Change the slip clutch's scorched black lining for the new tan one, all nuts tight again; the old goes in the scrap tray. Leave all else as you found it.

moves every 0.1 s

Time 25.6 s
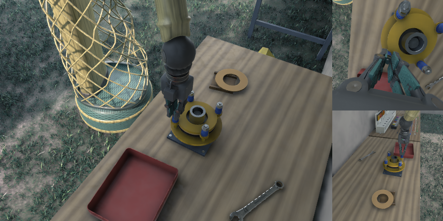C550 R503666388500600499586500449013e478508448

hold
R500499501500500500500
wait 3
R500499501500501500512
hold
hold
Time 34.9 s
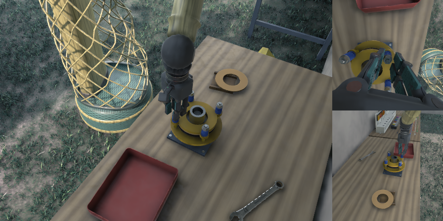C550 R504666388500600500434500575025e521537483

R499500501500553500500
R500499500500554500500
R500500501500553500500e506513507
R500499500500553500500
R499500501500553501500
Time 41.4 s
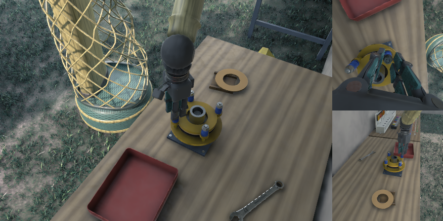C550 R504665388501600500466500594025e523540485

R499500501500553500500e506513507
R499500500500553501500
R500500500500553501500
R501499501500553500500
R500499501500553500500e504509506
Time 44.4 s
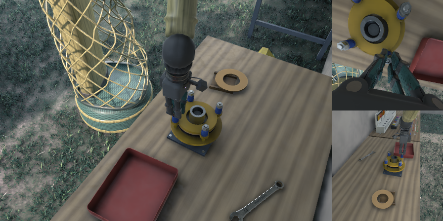C550 R504665388500600500460499408013e506519470

R500499501501441500500e471480475
R500499501501442500500
R500499501501442499500
R500499501501441499500
R500499501501441499500e466487474
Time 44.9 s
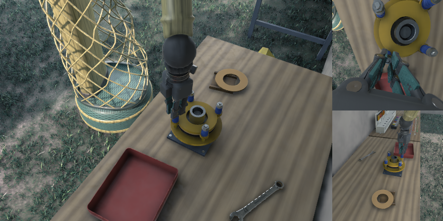C550 R504665388499600499563500422013e491510458

R500499501501451499500
R500499501501473499500
hold
R500499501500499500500
hold
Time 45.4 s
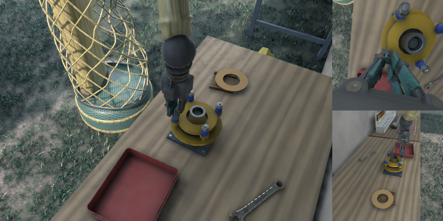C550 R503665388500600500586500449013e484508452

R500499501500500500512
hold
hold
hold
R500499501500509500500
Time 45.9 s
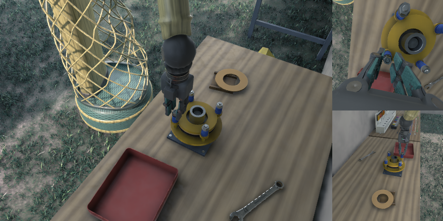C550 R504665388500600500585500448025e484508452

R500500501500532500500e514504511
R500500501500551500500
R500500501500558500500
R500499501500558501500
R499499500500558501500e530516524
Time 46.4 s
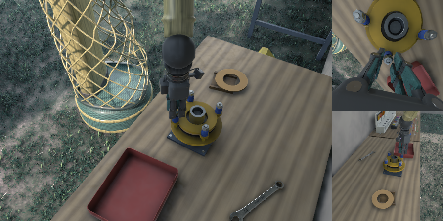C550 R504665388499600500507500400025e497513462

R500499500500558500500
R500500500500558500500
R500500501500559501500e526521522
R500500501499559501500
R499500501499558500500
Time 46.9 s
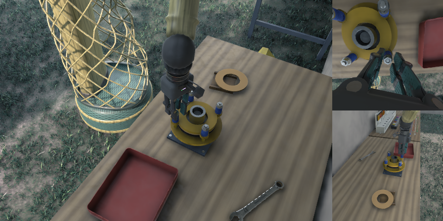C550 R504665388500600500415500448025e511524473

R499500501500556500500e518520517
R500499500500555500500
R500499500500555500500
R500500501500554500500e512517513
R499500501500553501500
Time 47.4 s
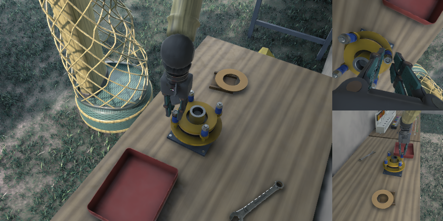C550 R504665388501600500411501545025e520534482

R499499500500553501500
R500499501500553500500e509515510
R500500501500553500500
R499500501500553500500
R500500500500553501500e506513507
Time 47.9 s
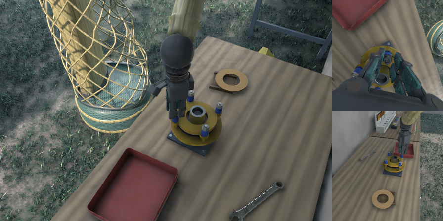C550 R504665388501600500489500599025e525543487

R500499500500553501500
R500499500500554500500
R500499501500553500500
R499500501500552500500
R500500500500549500475
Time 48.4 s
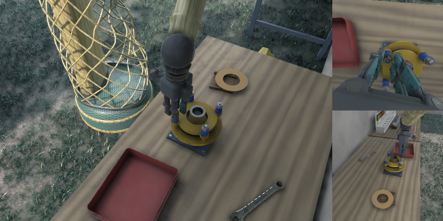C550 R504665388500600500576500565025e527549491

R500500500500532500500
R500500501500512500500
hold
R499499501500498500500
R499499501500481500500
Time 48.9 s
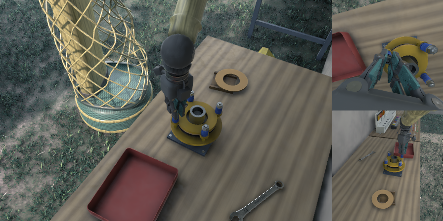C550 R504665388500600500585500552013e528551491

R499499501500461500500e497491496
R499499501500451500500
R499499501500449500500
R499499501500449500500e495487494
R499499501500448500500
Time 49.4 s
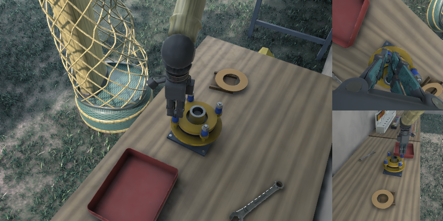C550 R504665388500600500521500598013e526546489

R499499501500447499500
R499499501500447499500
R499499501500446500500e492484491
R499499501500446500500
R499499501500447499500
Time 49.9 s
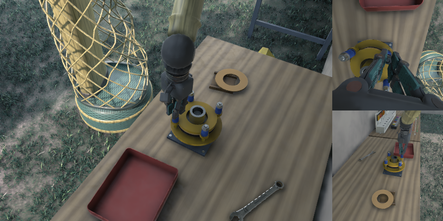C550 R504665388500600500430500571013e522538484

R499499501500447499500
R500499501500447499500e488481488
R500499501500446499500
R500499501500445499500e484479484
R499499501501444499500
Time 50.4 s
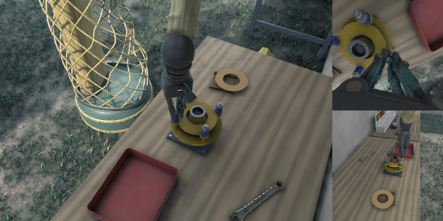C550 R504665388500600500405500469013e516529478

R499499501501444499500e480478481
R499499501500444499500
R500499501500443499500e476478478
R500499501501442500500
R500499501501441500500e471478476
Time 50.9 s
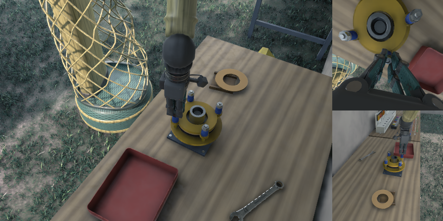C550 R504665388499600500470500405013e505518469

R500499501501441499500
R500499501501441499500
R500499501501442499500
R500499501500442500500e468487476
R500498501500450500500
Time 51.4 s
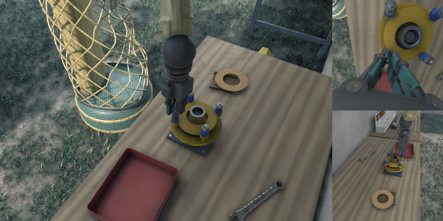C550 R504665388499600500577500437013e488509456

R500496501500473500500e489494493
R500495501500492500500e501498502
Re503500503
hold
hold
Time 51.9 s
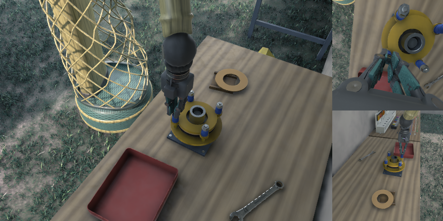C550 R504664388499600500586501449013e486508455

hold
R500494501500501500500e503497505
R499487501500503500500e506494511
R495481502500511500500e514493520
R489479502500519500500e520495526
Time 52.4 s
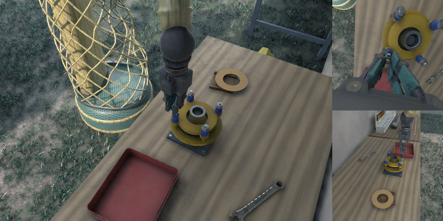C550 R502658388500600500580500440013e489506459

R482488503500524500500e515497519
R474501505500527500500e506501506
R470513504500529500500e503507497
R471521504500530501500e504513493
R477527504500531501500e506519491
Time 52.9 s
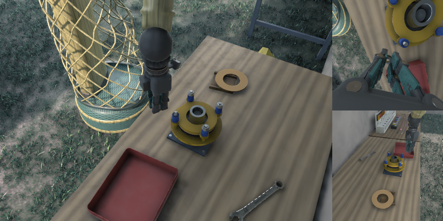C550 R488663390500600500538500408013e493508462

R481531504500531500500e508524490
R483532503500531500500e508527490
R484533502500531500500e507527489
R485533502500531500500e506528489
R486533503499531500500e505528489
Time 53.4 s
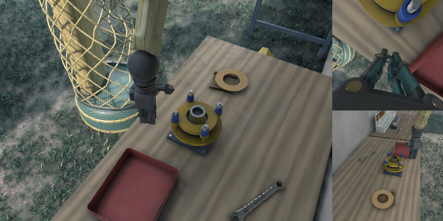C550 R480681391500600501481501402013e497522456

R489534503499531500500e505530489
R492533502500530500500e506530491
R495529501500525500500e506528493
R497523501500519500500e504521495
R499514501500511500500
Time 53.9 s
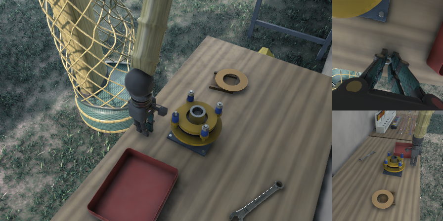C550 R476697392500600501439500421013e500537452

R500508501
R500503501
R500501501
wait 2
R500500501
R500501501
R500503501
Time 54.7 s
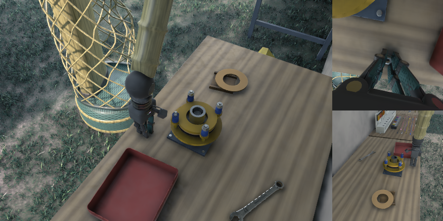C550 R477698392500600501438500421013e501539452

R500499501
hold
hold
hold
hold
hold
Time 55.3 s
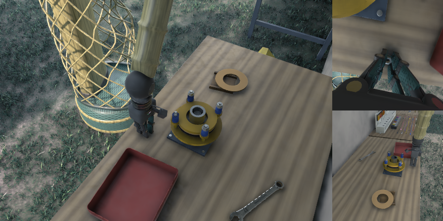C550 R477698392500600501438501421013e501539452

R500500500500500500519
hold
hold
hold
hold
hold
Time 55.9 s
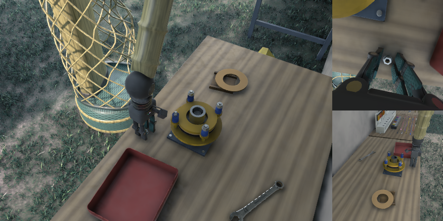C550 R477699392500600501438501421032e501539452

R499493501499501500500
R500486501499504500500
R502477501500514500500
R505469500500524500504
R509465499500529500500
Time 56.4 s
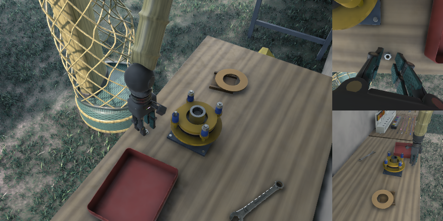C550 R478690392500600500424500435035e504534457

R512465499500530500500
R513466499500531501500
R514466498500531501500e515492527
R515466498500531500500
R516467498500530500500
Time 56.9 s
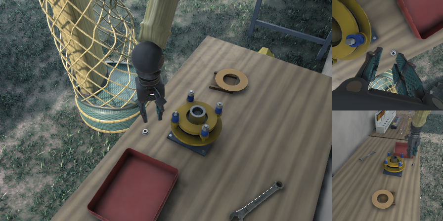C550 R485671391500600500401500487036e512529472

R519470498501530500500
R524473497500531500500
R529481496500531501500
R531491496500529501500
R526505497500527500500
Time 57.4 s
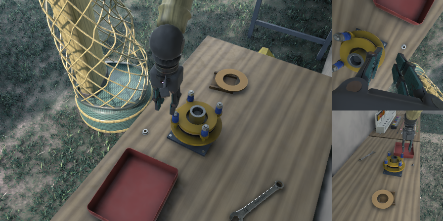C550 R497659389500600500407500537036e520532484

R518515498500524500500
R509517499500518500500
R503513499500512499500
R500507500500506499500e499502496
Re499499498
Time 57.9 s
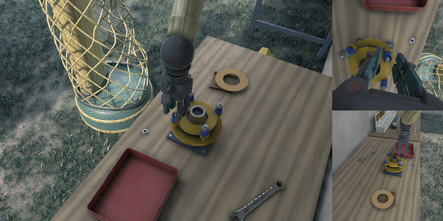C550 R504666388500600500425500566036e523540485

R500499501
hold
hold
hold
R500502501
R501505501
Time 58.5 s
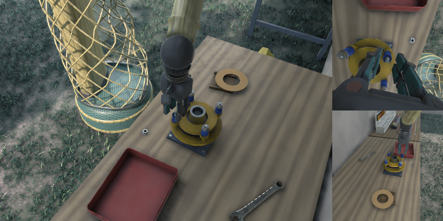C550 R504666388500600500425500566036e523540484

R501509501
R500510501
R500508500
R500505500
R500503501
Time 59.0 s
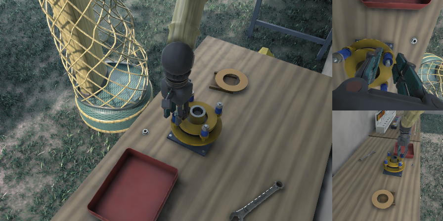C550 R504671388500600501425500566036e523543483

hold
hold
R500499501499500500464
hold
R500499500500500500500
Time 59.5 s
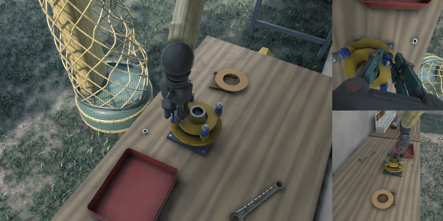C550 R504671388500600500425500566030e523543484

hold
hold
hold
hold
R500494501
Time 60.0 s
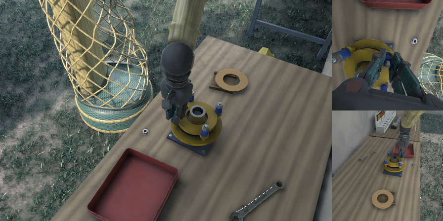C550 R504671388500600500425500566019e523543483

R499487501
R500477501
R500470502
R501467504500502500500
R501469507500505500500
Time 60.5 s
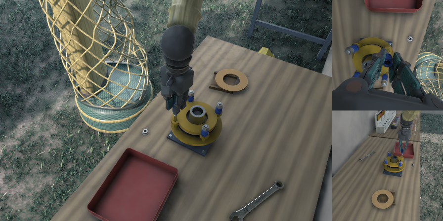C550 R504658389501600500426501568019e523536487

R506478516500506500500e502484518
R509489527500507501500
R513496538500509501500
R515500546500511500500
R517502550501512500500
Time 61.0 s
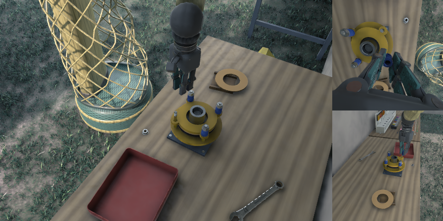C550 R510654404501600499437501578019e527530504

R516505550501512500500
R516512547501512501500
R515522543500512501500
R512533535500512500500
R509541528501512499500
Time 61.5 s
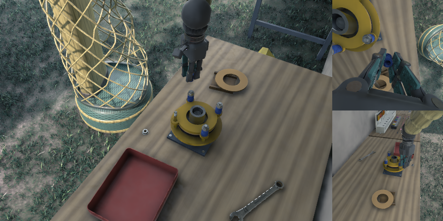C550 R519665429500600500458501591019e532535524

R508545523501512500500
R507546521500511500500
R506545518499511500500
R504542514500511499500
R502534507500508499500
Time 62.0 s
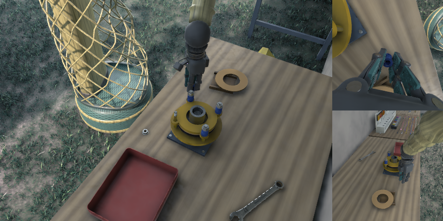C550 R522689438500600500478500597019e536550526

R500524502500505500500
R500515500500503500500
R500509501
R500503501
hold
